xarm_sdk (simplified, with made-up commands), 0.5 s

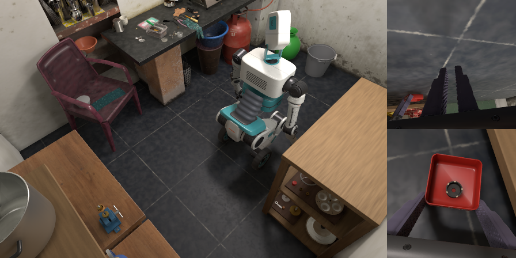R 243 -375 34, 45 -17 -87, -35 -94 0, 90. L 323 198 101, 30 -68 -67, 91 41 0, 14. Base. Camera -1218 -759 2040, 38 49 -79, 74 -67 -5
right.set_servo_cartesian([242.8, -374.8, 34.5, -180.0, -29.0, -20.7])
right.set_gripper_position(595)
left.set_servo_cartesian([323.1, 198.5, 101.5, -179.8, 47.9, 114.1])
left.set_gripper_position(93)
base.move(0.0, 0.0, 0.0)

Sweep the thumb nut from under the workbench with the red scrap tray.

right.set_servo_cartesian([215.3, -402.1, 34.8, -179.8, -28.9, -38.9])
right.set_gripper_position(576)
left.set_servo_cartesian([323.1, 198.0, 101.6, -179.7, 48.0, 114.1])
base.move(-0.3, 0.0, 0.0)
